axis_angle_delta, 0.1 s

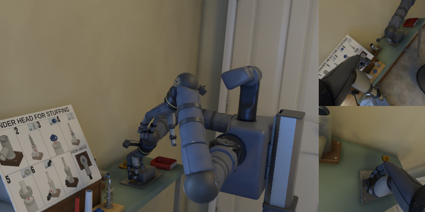R 494 61 46, 0 2 -100, 84 -55 -1, 13, tips 16 27 124, 16 67 125, 7 43 68, -9 40 60, -21 40 54. L 250 350 317, 0 0 -100, -94 34 0, 96, tips 15 12 123, 21 -106 124, 4 -106 125, -13 -107 122, -28 -104 102. Base. Camera -262 1520 669, 40 -90 -19, -91 -42 7

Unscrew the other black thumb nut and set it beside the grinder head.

right position: -0.1 0.0 0.0; rotation: -0.07 -0.01 -1.00 14.1; gripper: 0.5; thumb: 0.0 0.9 -0.2; index: 0.0 -0.7 -0.2; middle: -0.1 0.0 0.5; ring: -0.1 0.0 0.4; little: 0.0 -0.1 0.4
left position: 0.0 0.0 0.0
base: 0.0 0.0 0.0
